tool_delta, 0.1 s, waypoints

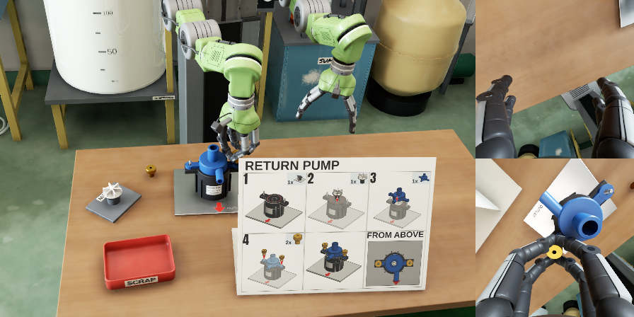R 43 843 993, 0 100 0, -77 0 64, 0, tips 19 -3 146, 18 4 145, -18 6 146, -18 -6 146. L 287 847 1159, -10 99 -6, -96 -8 26, 126, tips 18 74 147, 18 -74 147, -18 -74 147, -18 74 147. Base. Camera 1833, 3 65 76, 100 -5 0

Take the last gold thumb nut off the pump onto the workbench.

R500500485500500480501t500503499i500495498m500494497r500509496 L500499500500500500500 B500500500
